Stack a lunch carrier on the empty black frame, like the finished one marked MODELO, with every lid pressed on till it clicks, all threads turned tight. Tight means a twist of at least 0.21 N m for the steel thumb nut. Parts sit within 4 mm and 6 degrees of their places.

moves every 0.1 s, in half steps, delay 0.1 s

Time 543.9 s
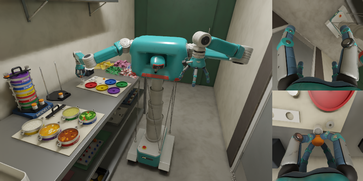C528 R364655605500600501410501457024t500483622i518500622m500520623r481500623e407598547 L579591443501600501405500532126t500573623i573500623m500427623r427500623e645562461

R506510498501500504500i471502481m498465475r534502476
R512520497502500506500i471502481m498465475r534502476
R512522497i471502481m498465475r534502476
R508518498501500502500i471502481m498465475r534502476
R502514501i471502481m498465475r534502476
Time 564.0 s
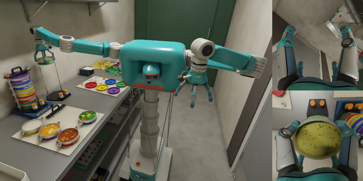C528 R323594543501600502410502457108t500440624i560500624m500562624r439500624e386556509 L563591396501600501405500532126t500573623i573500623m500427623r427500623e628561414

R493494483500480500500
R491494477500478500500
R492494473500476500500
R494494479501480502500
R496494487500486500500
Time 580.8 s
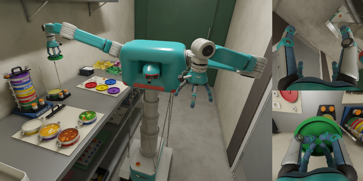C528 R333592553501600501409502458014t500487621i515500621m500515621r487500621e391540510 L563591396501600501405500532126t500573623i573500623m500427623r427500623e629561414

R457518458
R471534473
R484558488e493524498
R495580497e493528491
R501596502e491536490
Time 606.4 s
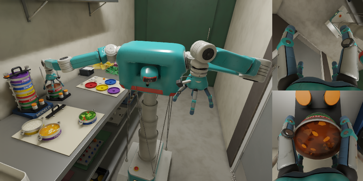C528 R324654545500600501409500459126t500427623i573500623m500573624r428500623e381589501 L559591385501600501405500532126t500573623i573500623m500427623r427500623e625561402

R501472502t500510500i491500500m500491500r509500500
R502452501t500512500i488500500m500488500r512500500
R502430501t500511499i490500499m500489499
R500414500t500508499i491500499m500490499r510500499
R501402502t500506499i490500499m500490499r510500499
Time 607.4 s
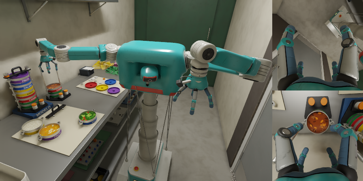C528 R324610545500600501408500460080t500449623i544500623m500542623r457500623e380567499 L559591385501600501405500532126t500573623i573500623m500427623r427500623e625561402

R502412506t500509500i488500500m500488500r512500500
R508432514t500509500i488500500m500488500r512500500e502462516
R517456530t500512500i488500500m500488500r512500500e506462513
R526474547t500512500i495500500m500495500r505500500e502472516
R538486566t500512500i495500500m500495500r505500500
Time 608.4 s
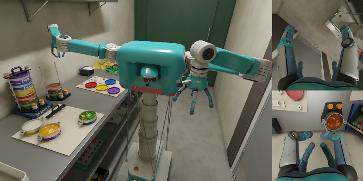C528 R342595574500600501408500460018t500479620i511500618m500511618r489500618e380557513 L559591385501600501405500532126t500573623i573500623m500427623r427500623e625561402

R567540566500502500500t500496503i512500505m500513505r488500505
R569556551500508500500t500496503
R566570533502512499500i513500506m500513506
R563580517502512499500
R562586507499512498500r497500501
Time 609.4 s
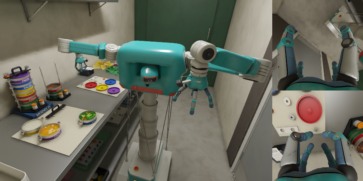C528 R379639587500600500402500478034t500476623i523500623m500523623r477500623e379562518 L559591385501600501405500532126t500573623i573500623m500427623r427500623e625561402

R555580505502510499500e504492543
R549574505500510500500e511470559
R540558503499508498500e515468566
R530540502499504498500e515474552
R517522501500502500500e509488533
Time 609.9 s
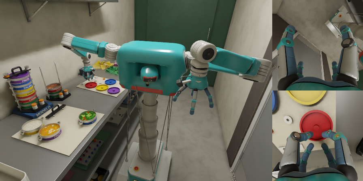C528 R390656588500600500401500485034t500476623i523500623m500523623r477500623e382556532 L559591385501600501405500532126t500573623i573500623m500427623r427500623e625561402

Re503496512
hold
hold
R500500500
R500512500
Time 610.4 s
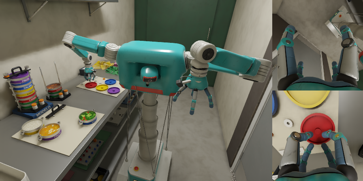C528 R391657587500600500401500485034t500476623i523500623m500523623r477500623e382555533 L559591385501600501405500532126t500573623i573500623m500427623r427500623e625561402

R501528502e513490538
R501542502e520490557
R501548502e524498562
R500542500e521504550
R500530500e514506535
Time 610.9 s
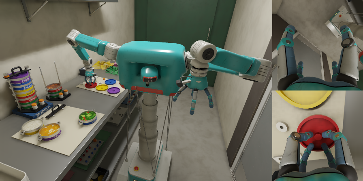C528 R391669587500600500401500485034t500476623i523500623m500523623r477500623e387554546 L559591385501600501405500532126t500573623i573500623m500427623r427500623e625561402

R500514500
hold
hold
Rt500504500i496500500m500496500r504500500
Rt500512500i488500500m500488500r512500500
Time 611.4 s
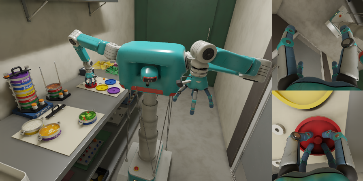C528 R391669588500600500401500485033t500476623i523500623m500523623r477500623e388555548 L559591385501600501405500532126t500573623i573500623m500427623r427500623e625561402

Rt500512500
Rt500507497i490500496m500490496r510500496
Rt500519488i473500482m500472482r527500482
Rt500529477i461500465m500461464r538500465
Rt500531476i460500462m500460462r540500462
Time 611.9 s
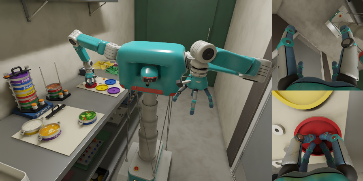C528 R391670587500600500401500485015t500486622i515500622m500514622r486500622e388555548 L559591385501600501405500532126t500573623i573500623m500427623r427500623e625561402

Rr539500463
Rt500529477i461500464r539500464
hold
hold
hold
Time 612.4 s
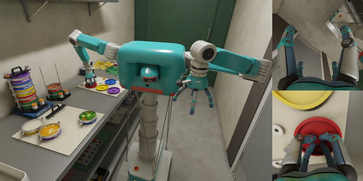C528 R391670587500600500401500485014t500486622i514500622m500514622r486500622e388555549 L559591385501600501405500532126t500573623i573500623m500427623r427500623e625561402

hold
hold
hold
R500482500
R500460500
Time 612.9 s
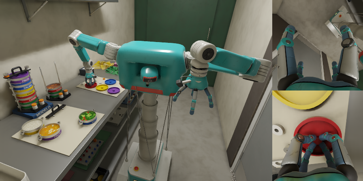C528 R391669587500600500401500485014t500486622i514500622m500514622r486500622e387554547 L559591385501600500405500532126t500573623i573500623m500427623r427500623e625561402

R498434499e484478442
R492414494e484472430
R480402487500496500500e485472417
R473400485500490500500e487482416
R467402478500488500500
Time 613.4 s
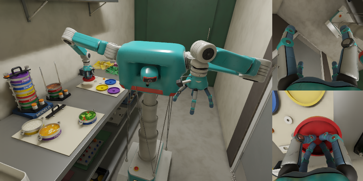C528 R386643584500600500402500480014t500486622i514500622m500514622r486500622e383548527 L559591385501600500405500532126t500573623i573500623m500427623r427500623e625561402

R464404475500488500500
R462404476500488500500
R460404476500488500500
R459404474498486501500
R461404474498486499500
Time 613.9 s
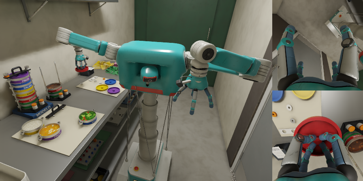C528 R375617577500600500405500469014t500486622i514500622m500514622r486500622e384544509 L559591385501600501405500532126t500573623i573500623m500427623r427500623e625561402

R460406476500488500500
R457408475500488500500
R449416467500488500500
R438426459500488500500
R429444454
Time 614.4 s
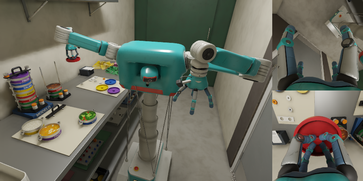C528 R360595568501600501409501459014t500486622i514500622m500514622r486500622e386541500 L559591384501600501405500532126t500573623i573500623m500427623r427500623e625561402

R419462450498498501500
R414480446
R413492444
R413498444
R416500445
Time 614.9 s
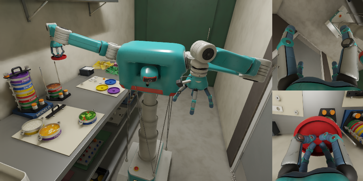C528 R339592554501600501409501459014t500486622i514500622m500514622r486500622e386543499 L559591384501600501405500532126t500573623i573500623m500427623r427500623e625561402

R426502452
R441508463
R459524474
R475542484
R488564495
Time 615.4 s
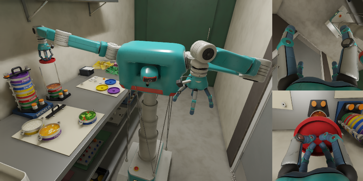C528 R324599545500600501409501459014t500486622i514500622m500514622r486500622e383548502 L559591384501600501405500532126t500573623i573500623m500427623r427500623e625561402

R496584499
R501596502
R501602502
R501602502
R501600502
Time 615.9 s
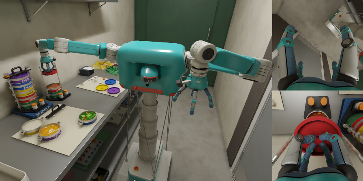C528 R324627545500600501409500459014t500486622i514500622m500514622r486500622e381561501 L559591384501600501405500532126t500573623i573500623m500427623r427500623e625561402

R501594502e492544509
R500580500
R500558500
R502538501e497538497
R502516501e501528496
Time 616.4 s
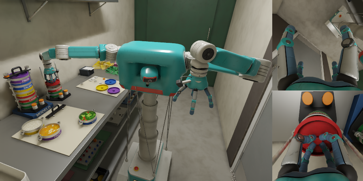C528 R324644545500600501409500459014t500486622i514500622m500514622r486500622e379572502 L559591385501600501405500532126t500573623i573500623m500427623r427500623e624561402

R500502500
hold
hold
R500504500
R500512500e501520498
R500516500e501524498
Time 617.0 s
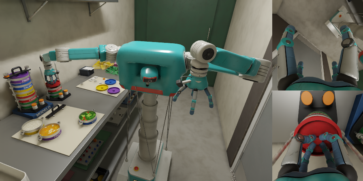C528 R324645545500600501409500459014t500486622i514500622m500514622r486500622e379575501 L559591384501600501405500532126t500573623i573500623m500427623r427500623e625561402

R502516501e500518500
R502516499e501522498
R500518500e502526499
R500526500e499528504
R500534500e504528499
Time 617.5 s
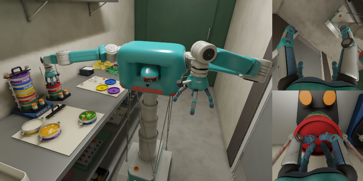C528 R324648545499600501409500459014t500487621i514500621m500514622r486500622e380580501 L560592384500600501405500532126t500573623i573500623m500427623r427500623e625561402

R500534500
hold
R500520500e501518498
R502508499e504518491
R502496499e500510494
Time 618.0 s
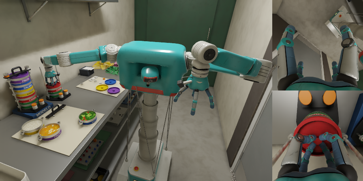C528 R323648545499600501409500459014t500487621i514500621m500514622r486500622e380582500 L559591384501600501405500532126t500573623i573500623m500427623r427500623e625561402

R502488499
R502486501
hold
R501492502
hold
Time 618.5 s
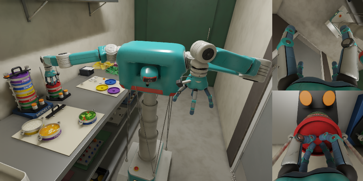C528 R324647545500600501409500459014t500486621i514500622m500514622r486500622e380582500 L559591385501600501405500532126t500573623i573500623m500427623r427500623e625561402

hold
R500502500t500523484i467500474m500467474r532500474
R500508500501500502500t500508496i487500494m500487494r513500494
Rt500499500i501500500m500501500r499500500
R501498502t500498500i502500500m500502500r498500500
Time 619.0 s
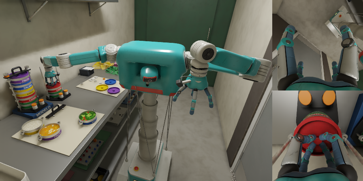C528 R324648544499600501409499459018t500485622i516500622m500516623r485500622e380583500 L559591384501600501405500532126t500573623i573500623m500427623r427500623e625561402

R501492502t500497500i503500500m500503500r497500500
R501480502t500501499i499500499m500499499r501500499
R501456502t500496500i504500500m500504500r496500500
R502434499t500487501i513500501m500513501r486500501
R501412502t500477501i523500501m500523501r477500501
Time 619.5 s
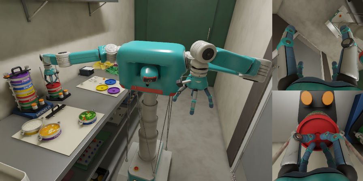C528 R324637544499600501409500459033t500476622i523500623m500523623r477500623e380578498 L559591385501600501405500532126t500573623i573500623m500427623r427500623e625561402

R501398502t500472501i528500501m500528501r471500501
R501390502t500470500i530500500m500531500r470500500e502442499 Le500500500
R502390501t500471500i531500500m500531500r469500500e501444504
R501390502t500476500i529500499m500529499r471500499e503448510
R500396500t500485501i520500499r480500499e503452512
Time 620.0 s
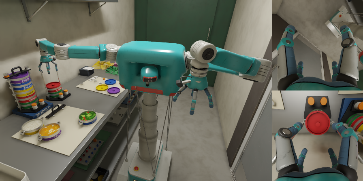C528 R324611544499600501409500459111t500437623i562500624m500562624r438500624e381564499 L559591384501600501405500532126t500573623i573500623m500427623r427500623e625561402

R505412496e502462508
R509432489t500495500e507470494
R520454474t500497499
R532472458
R545488437e531488418
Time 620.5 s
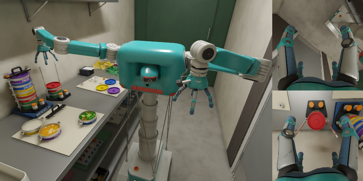C528 R328595539499600501409499459126t500428623i573500623m500572623r427500623e383557493 L559591385501600501405500532126t500573623i573500623m500427623r427500623e625561402

R555496424e543482404
R561498416e551490402
R563500413
R558508411
R549516409
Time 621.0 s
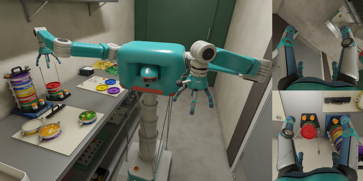C528 R345596513499600501409499459126t500427623i573500623m500572623r427500623e397556467 L559591384501600501405500532126t500573623i573500623m500427623r427500623e625561402

R536530407
R524544408
R510558412499498498500
R499566417
R492570421
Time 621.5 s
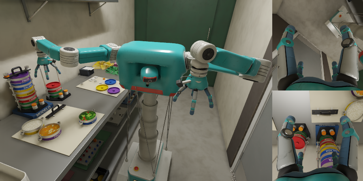C528 R348611488499600501409500458126t500427623i573500623m500572623r427500623e411565453 L559591384501600501405500532126t500573623i573500623m500427623r427500623e625561402

R488570422
R486572423
R486572423
R486570423
R488570422
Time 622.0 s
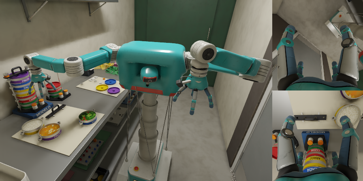C528 R344631467499600501409500458126t500427623i573500623m500572623r427500623e415577449 L559591384501600501405500532126t500573623i573500623m500427623r427500623e625561402

R488570422498498501500
R489570424
R488566430
R489556439500500500500
R492540457
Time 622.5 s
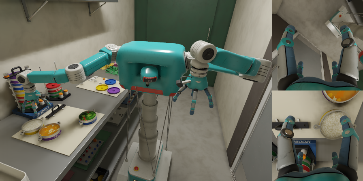C528 R341649448500600502410500457126t500427623i573500623m500572623r427500623e414587452 L559591384501600501405500532126t500573623i573500623m500427623r427500623e625561402

R496526470
R498510486
hold
hold
hold
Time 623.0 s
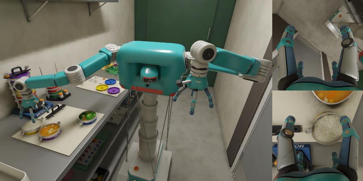C528 R340652445499600501410500457126t500427623i573500623m500572623r427500623e412589453 L559591384501600501405500532126t500573623i573500623m500427623r427500623e625561402

hold
hold
R501496504
hold
R501496502
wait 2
B505500500
B516500500
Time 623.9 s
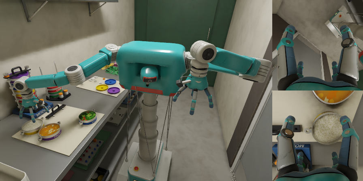C528 R340651444499600501410500457126t500427623i573500623m500572623r427500623e412589452 L559591384501600500405500532126t500573623i573500623m500427623r427500623e624561402

B527500500
B530500500
B523500500
hold
hold
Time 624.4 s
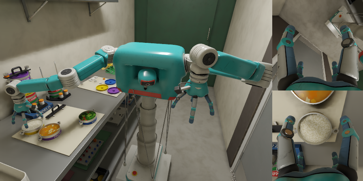C528 R336652432499600502410500457126t500427623i573500623m500572623r427500623e408589441 L555592372501600501405500532126t500573623i573500623m500427623r427500623e621561391

hold
hold
hold
hold
hold
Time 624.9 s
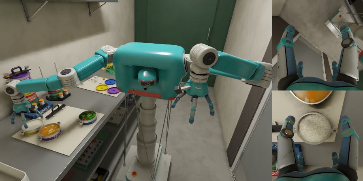C528 R336651433499600501410500457126t500427623i573500623m500572623r427500623e408589441 L555591373501600501405500532126t500573623i573500623m500427623r427500623e620561391

R504510507
R505524509
R505536511
R508540512
R507542509
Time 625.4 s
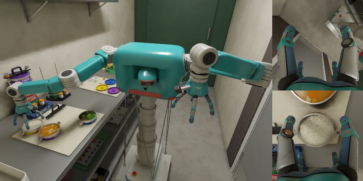C528 R337658435499600501410500457126t500427623i573500623m500572623r427500623e409593442 L555591373501600501405500532126t500573623i573500623m500427623r427500623e621561391

R501540504
R500534500
R501524502
R501510502
hold
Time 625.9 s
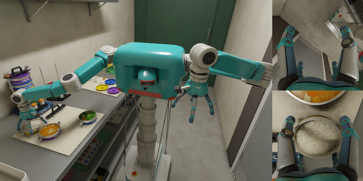C528 R337667436499600501410500457126t500427623i573500623m500572623r427500623e408598444 L555591373501600501405500532126t500573623i573500623m500427623r427500623e621561391

hold
Rt500504500i495500500m500495500r505500500
Rt500512500i487500500m500487500r513500500
Rt500512500
Rt500510500i489500500m500490500r511500500
Rt500502500i499500500m500499500r501500500
Rt500510503i479500502m500479502r522500502
Rt500526502i458500497m500457497r544500497
